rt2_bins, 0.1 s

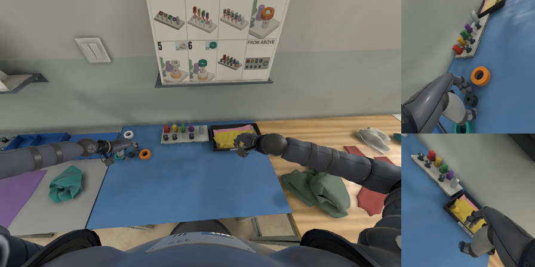R 453 -188 108, 0 0 -100, 96 28 0, 39, tips 15 20 125, 24 74 126, 6 74 126, -10 40 66, -21 39 59. L 483 376 21, 4 5 -100, -79 61 0, 42, tips 15 -18 124, 23 -75 125, 6 -75 125, -10 -40 66, -22 -39 59. Base. Head 0 52. Camera 125 0 657, 62 0 -79, 0 -100 0

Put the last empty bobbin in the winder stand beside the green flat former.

0 128 128 128 128 128 128 150 128 128 128 128 128 128 128 128 128 128 128 128 128 128 128 128 128 127 128 128 128 144 128 128 128 128 128 128 128 128 128 128 128 128 128 128 128 128 128 128 128 128
